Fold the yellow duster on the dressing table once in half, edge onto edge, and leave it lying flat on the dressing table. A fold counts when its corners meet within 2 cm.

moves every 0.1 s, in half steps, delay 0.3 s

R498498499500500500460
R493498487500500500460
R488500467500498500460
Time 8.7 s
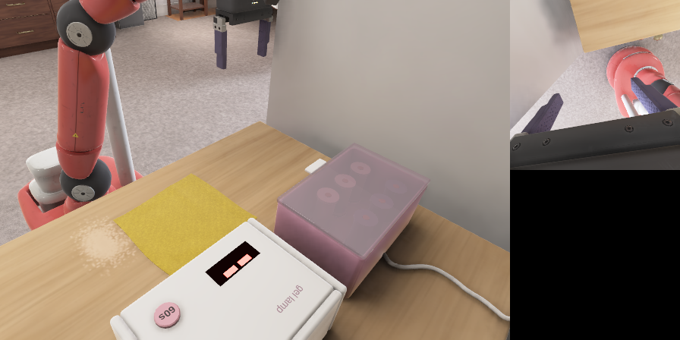C538 R499565424500600500432500427110e424550415

R481500450500498500460
R478502442500498500468
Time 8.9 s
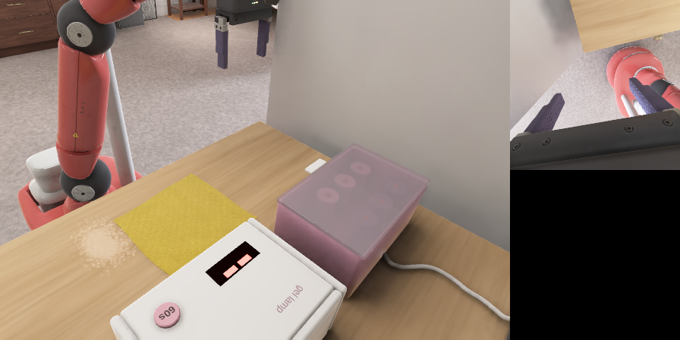C538 R499565424499600500432500427090e424550415

R475502434
R474502424500498500500
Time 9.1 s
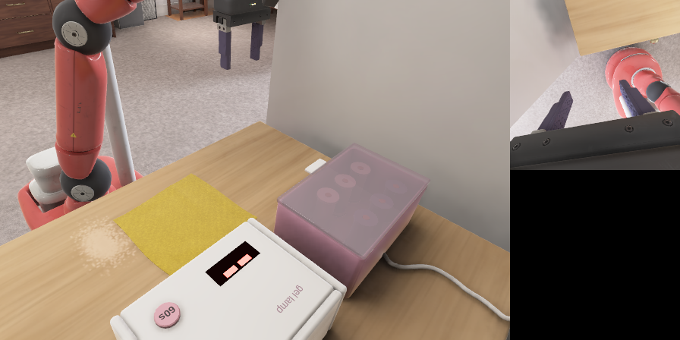C538 R497565418499600500432500427062e422549414

R470504413
R468506405498498499500
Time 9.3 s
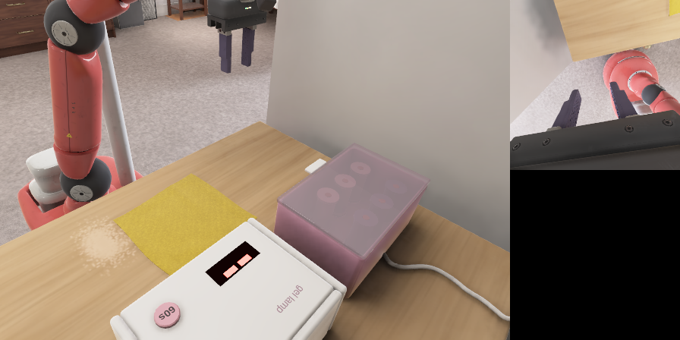C538 R495565411499600500433500426044e419549412

R466508400
R465508397500498500500
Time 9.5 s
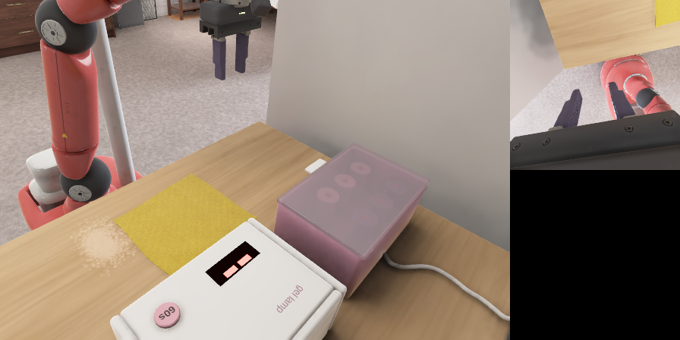C538 R492566402499600500433500426044e416548411

R463510396500498500500
R464512399500498500500
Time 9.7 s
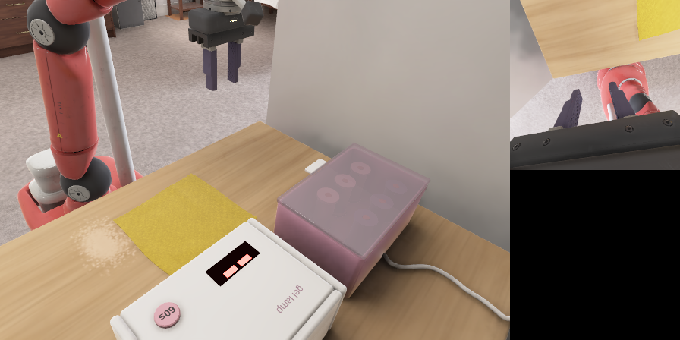C538 R489567391500600500434500425044e413548409

R468512405498498499500
R470512413498498499500
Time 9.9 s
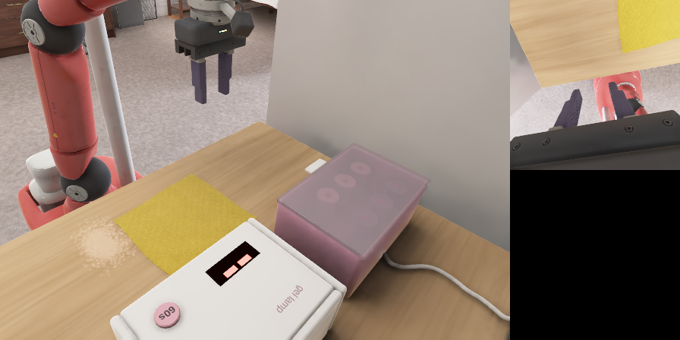C538 R485568380500600500434500425044e413548408

R472512423500498500500
R476512432500498500500
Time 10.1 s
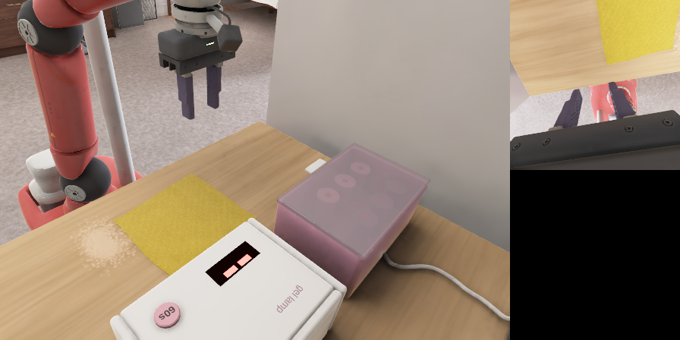C538 R482569369500600500435500424044e413548407

R481510441498498499500
R481510450498498499500
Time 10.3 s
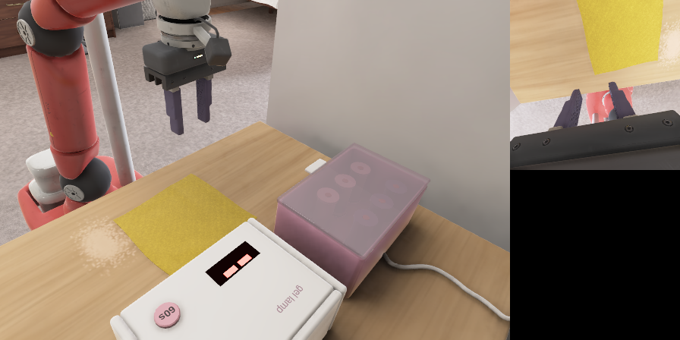C538 R479571361500600501436501424044e414548406

R486508466
R492502485
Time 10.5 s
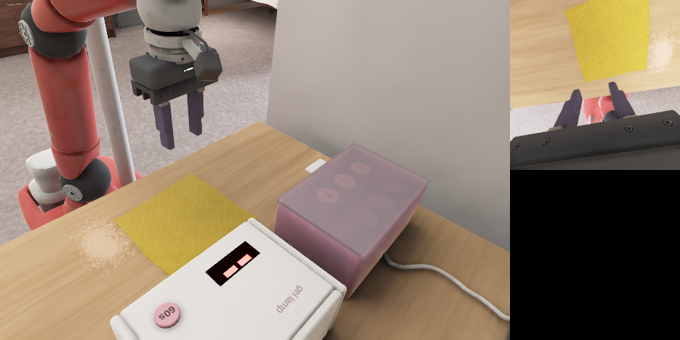C538 R477572354500600500436501423044e415548405

hold
hold
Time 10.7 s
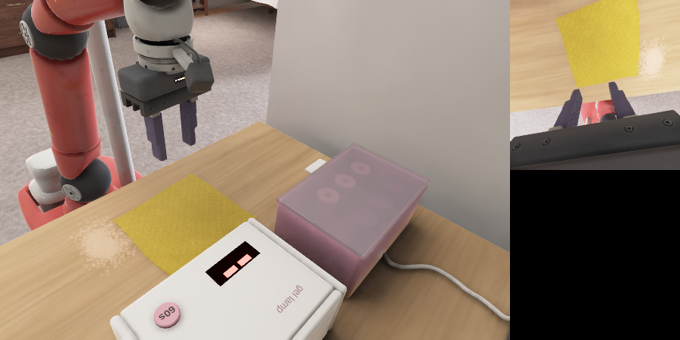C538 R476573350500600500437500423044e416549404

hold
hold
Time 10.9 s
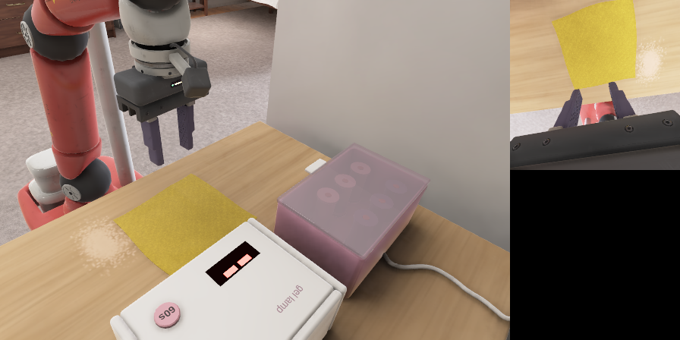C538 R476573350500600500437500423044e416549404

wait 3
R505518482500498500500
R514542464
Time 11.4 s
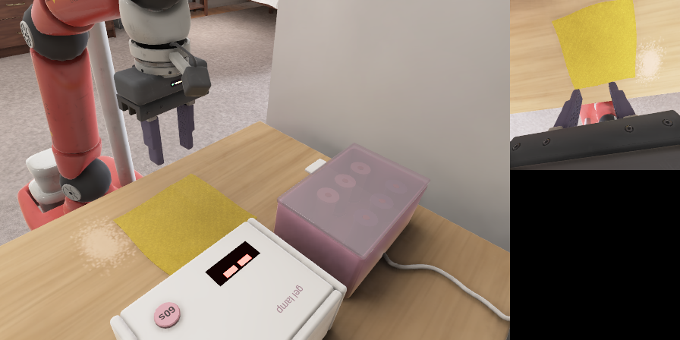C538 R476573350500600500437500423044e416549404

R521566455500498500500
R521576455500498500500
R512574468500498500500
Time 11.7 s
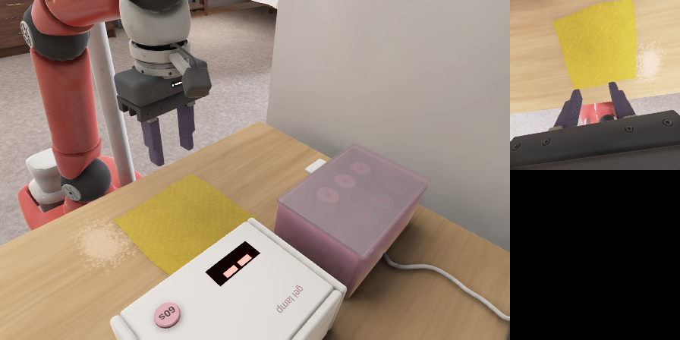C538 R477576347500600500437500422044e418549403

R506564480
R501536494
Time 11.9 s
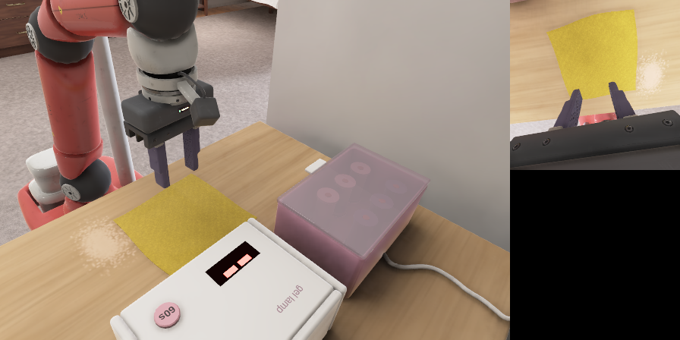C538 R480584342500600500438500422044e421550401

hold
R497498501
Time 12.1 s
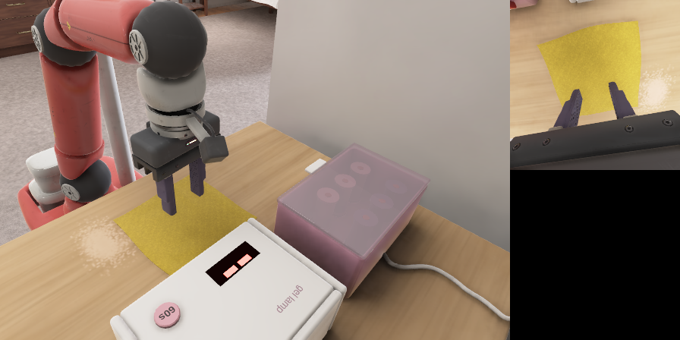C538 R481592339500600500438500421044e422550401

hold
hold
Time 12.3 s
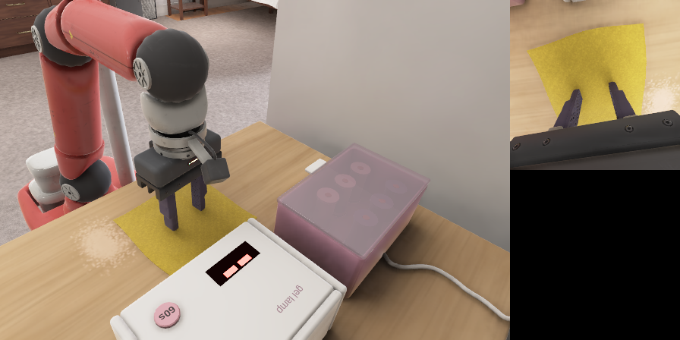C538 R481595339500600500438500421044e422550401

R498502499
R498508499
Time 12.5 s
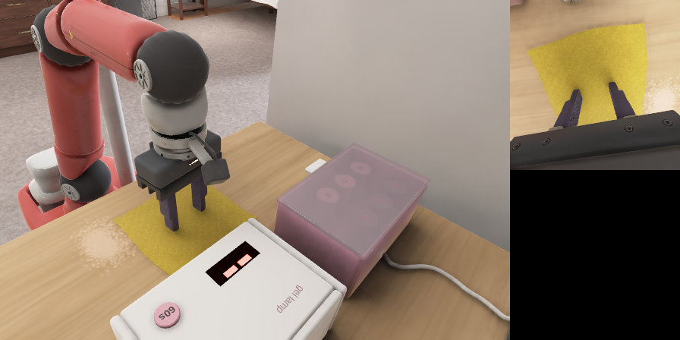C538 R481595339500600500438500421044e421550401

R498510499
R497510501
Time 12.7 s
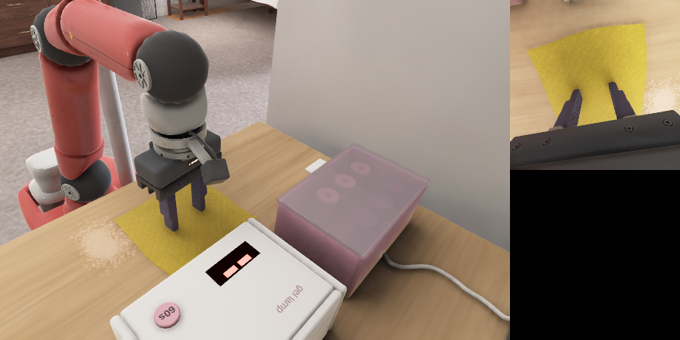C538 R481595339500600500438500421044e421550401

R497510501
R498498499
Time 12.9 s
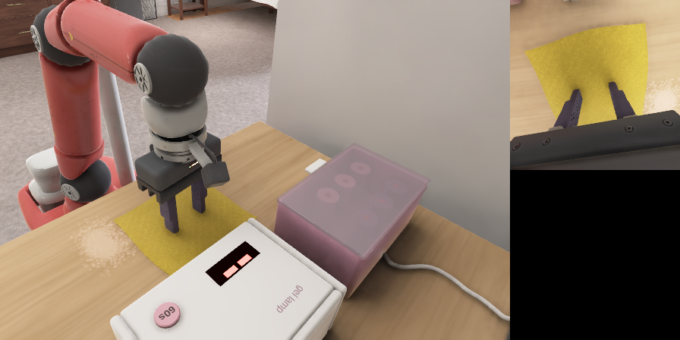C538 R481596339500600500438500421044e421550401

hold
R497500501
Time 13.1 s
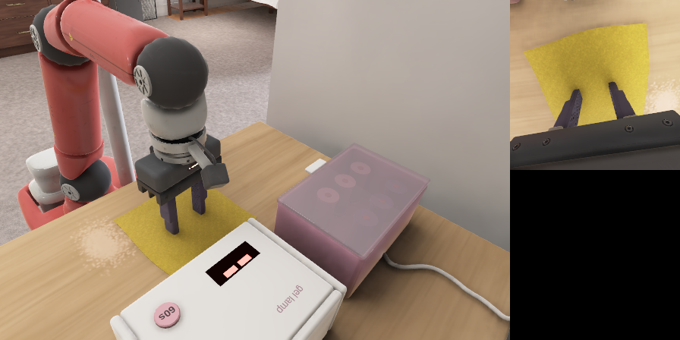C538 R481596339500600500438500421044e421549401

hold
hold
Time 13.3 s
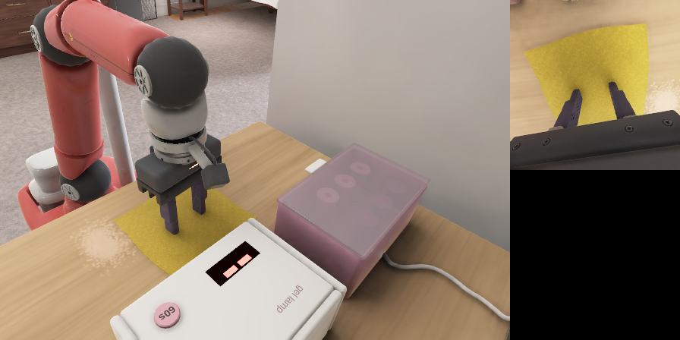C538 R481596338500600500438500421044e422550401

hold
R497502501
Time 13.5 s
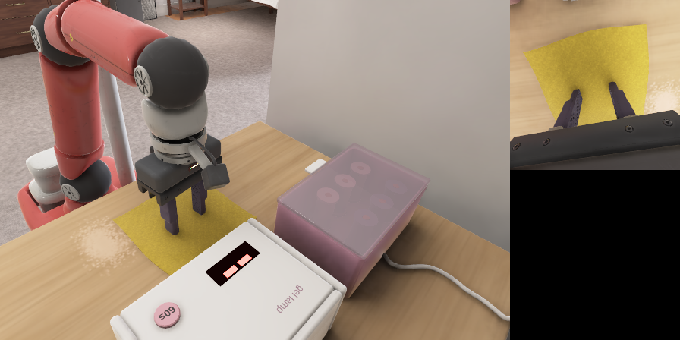C538 R481596339500600500438500421044e421550401

R497504501500500500490
R500504500
R501504498500500500490
R502504496500500500490
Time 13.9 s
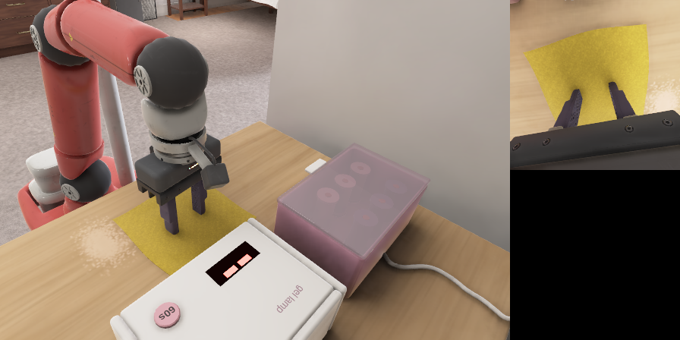C538 R481596339500600500438500421036e421550401

R499504497500500500490
R501504498500500500490
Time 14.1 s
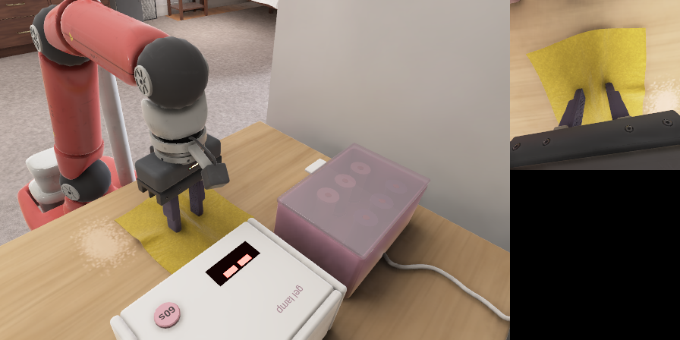C538 R481596339500600500438500421027e421550401

R501504498500500500491
R502504496500500500493
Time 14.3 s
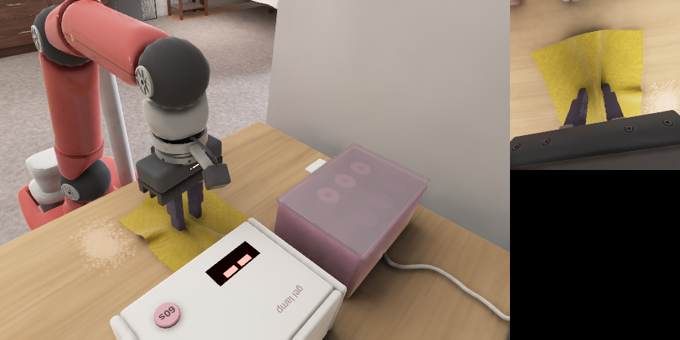C538 R482596338500600500438500421017e422550401

hold
R500504496
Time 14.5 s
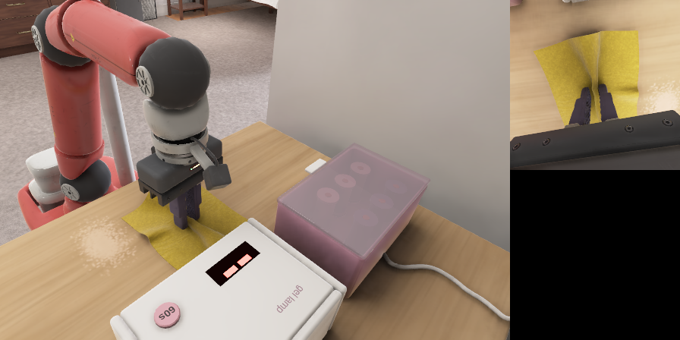C538 R482596338500600500438500421009e422550401

hold
R501504498
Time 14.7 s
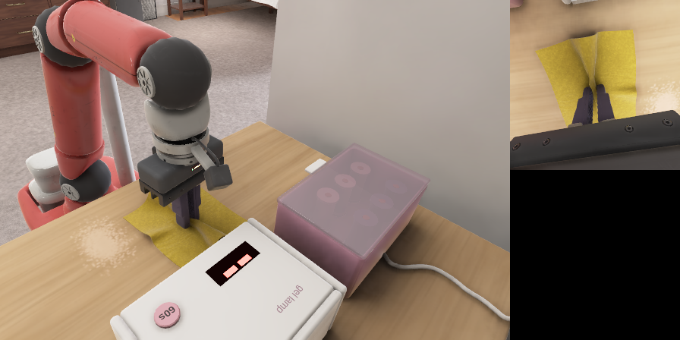C538 R482596338500600500438500421009e422550401

hold
hold
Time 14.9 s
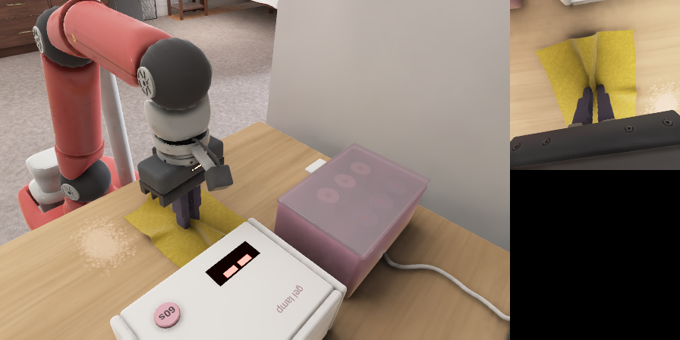C538 R482596338500600500438500421009e423550400

R501504498500500500504
R502506496500500500495
R502506496500500500494
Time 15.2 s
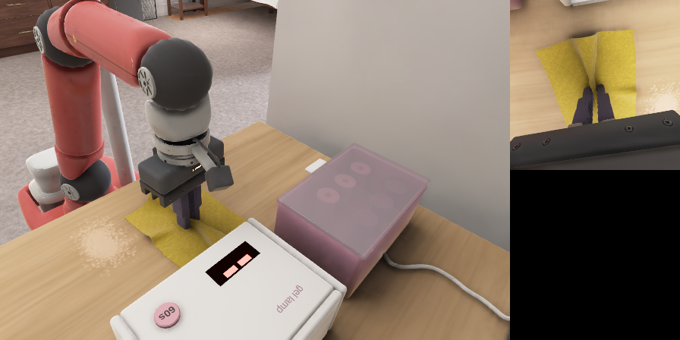C538 R482596338500600500438500421009e423550400

R500506496500500500495
R500506496
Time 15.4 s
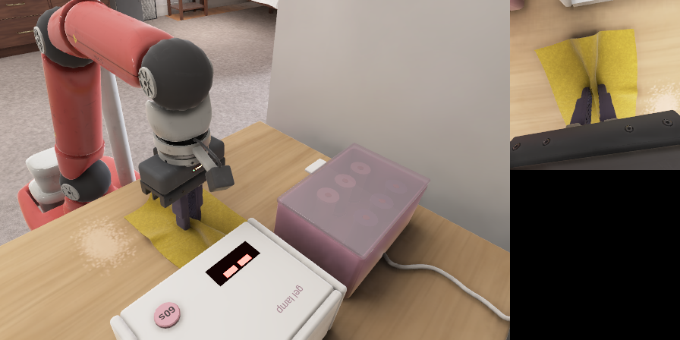C538 R483596338500600500438500421010e423550400

R502506496
hold
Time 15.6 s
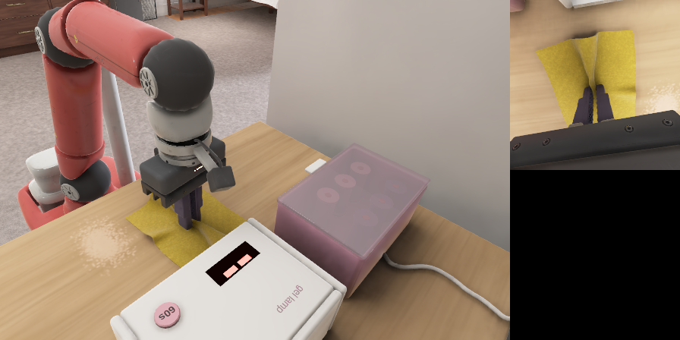C538 R483596338500600500439500421008e424550400

hold
hold
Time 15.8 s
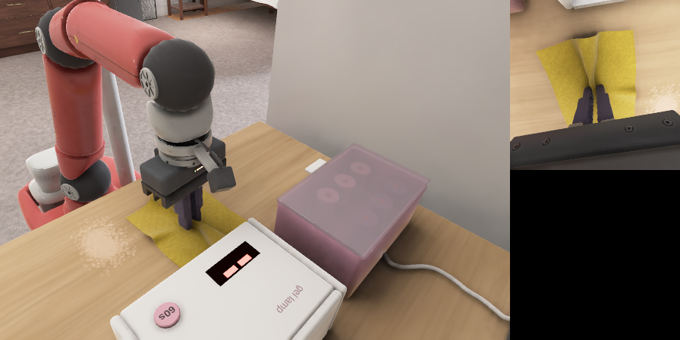C538 R483596337500600500439500421008e424550400

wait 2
R499506497500502500510
R500508496500502500495
R502508496500500500493
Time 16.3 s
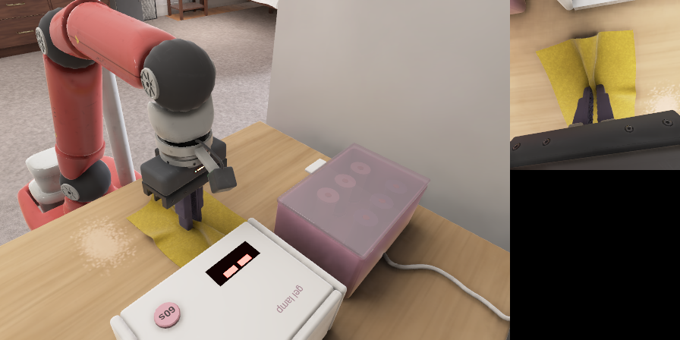C538 R483596337500600500439500421008e424550400

R502508496500500500492
R502508496
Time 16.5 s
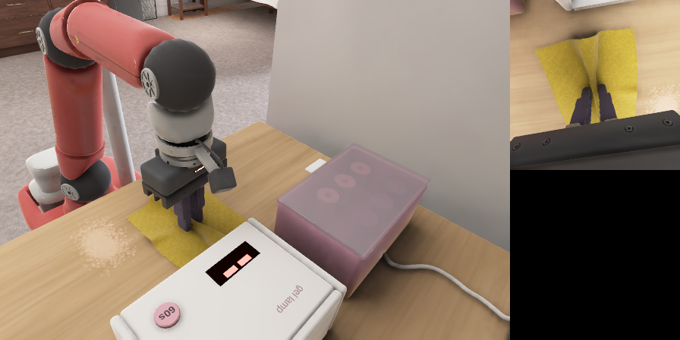C538 R483596337500600500438500422016e424550400

hold
hold
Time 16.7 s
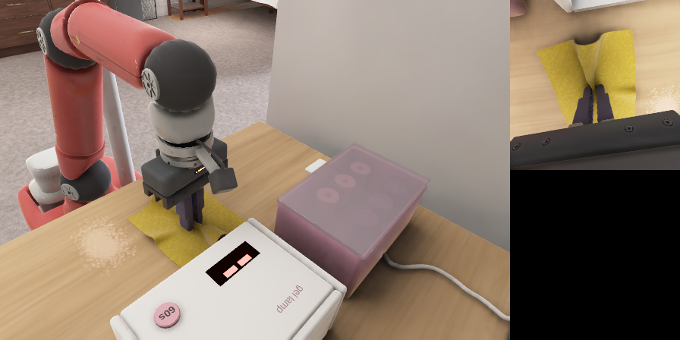C538 R484596337500600500438500421008e424550400

R500508496
hold
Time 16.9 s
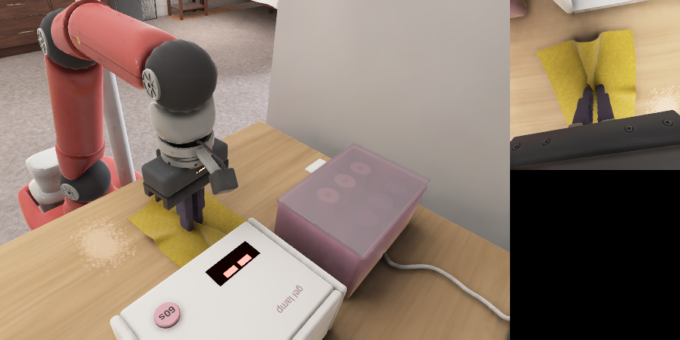C538 R484596337500600500438500422008e425551399

hold
R504482505493500505500
R510456512486500511500
